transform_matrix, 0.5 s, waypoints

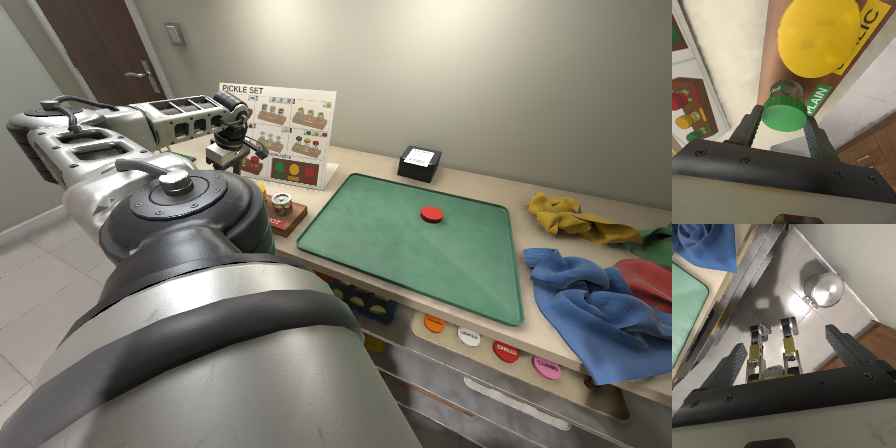R 372 -156 315, 0 0 -100, 0 -100 0, 110. L 78 741 87, -24 28 -93, -76 -65 0, 58. Base. Head 63 42. Camera 79 74 439, 34 66 -66, 89 -46 0
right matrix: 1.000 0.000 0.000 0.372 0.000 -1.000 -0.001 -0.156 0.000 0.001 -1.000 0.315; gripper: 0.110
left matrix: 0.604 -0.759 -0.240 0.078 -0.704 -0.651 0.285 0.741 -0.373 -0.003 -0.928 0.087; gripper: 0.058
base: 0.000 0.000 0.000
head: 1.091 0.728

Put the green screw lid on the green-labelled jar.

right matrix: 1.000 0.000 0.000 0.372 0.000 -1.000 -0.001 -0.156 0.000 0.001 -1.000 0.316
left matrix: 0.589 -0.760 -0.275 0.076 -0.691 -0.650 0.318 0.742 -0.420 0.003 -0.908 0.079; gripper: 0.047
head: 1.089 0.727
